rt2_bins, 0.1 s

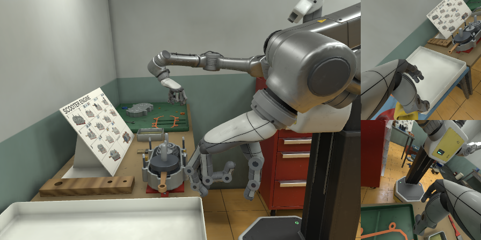R 561 -334 924, -2 -6 -100, -82 57 -2, 23, tips 15 24 122, 17 78 123, 7 47 80, -11 43 71. L 459 598 1002, 0 0 -100, -97 25 0, 58, tips 13 -14 134, 26 -88 135, 7 -88 135, -11 -44 71. Base. Camera 527 974 1243, 1 -96 -30, -100 0 -4

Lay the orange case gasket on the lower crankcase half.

0 130 113 128 128 129 140 199 128 128 128 128 128 128 128 128 128 128 128 128 128 128 128 128 128 128 111 128 128 128 128 128 128 128 128 128 128 128 128 128 128 128
